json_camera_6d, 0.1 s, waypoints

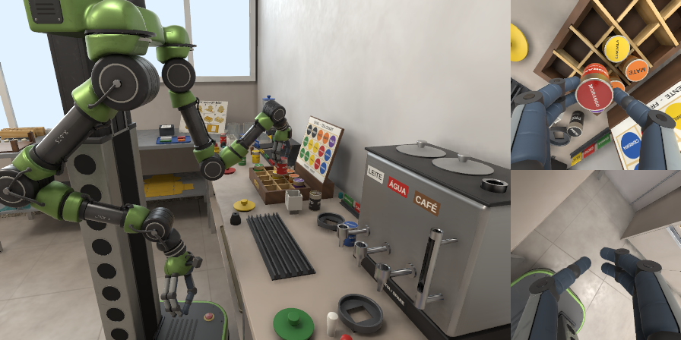R -198 373 791, 12 94 -31, -51 -21 -83, 12, tips 0 -15 146, 12 14 147, -12 14 147. L 123 -51 1348, 0 94 34, 63 -26 73, 40, tips 0 28 145, 12 -28 146, -12 -29 147. Base. Camera 1358, 0 -94 -34
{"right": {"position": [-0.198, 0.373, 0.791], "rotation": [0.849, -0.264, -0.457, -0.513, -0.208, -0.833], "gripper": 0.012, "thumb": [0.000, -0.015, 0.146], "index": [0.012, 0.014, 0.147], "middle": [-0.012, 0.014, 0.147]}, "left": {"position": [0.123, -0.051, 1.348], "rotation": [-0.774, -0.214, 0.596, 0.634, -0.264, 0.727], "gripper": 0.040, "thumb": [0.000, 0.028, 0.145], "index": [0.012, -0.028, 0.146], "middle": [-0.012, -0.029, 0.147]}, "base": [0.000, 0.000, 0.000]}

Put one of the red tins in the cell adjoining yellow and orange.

{"right": {"position": [-0.197, 0.373, 0.791], "rotation": [0.849, -0.264, -0.457, -0.513, -0.208, -0.833], "gripper": 0.012, "thumb": [0.000, -0.015, 0.145], "index": [0.012, 0.013, 0.147], "middle": [-0.012, 0.013, 0.146]}, "left": {"position": [0.123, -0.051, 1.348], "rotation": [-0.774, -0.214, 0.596, 0.634, -0.264, 0.727], "gripper": 0.026, "thumb": [0.000, 0.015, 0.141], "index": [0.012, -0.017, 0.143], "middle": [-0.012, -0.015, 0.144]}, "base": [0.000, 0.000, 0.001]}
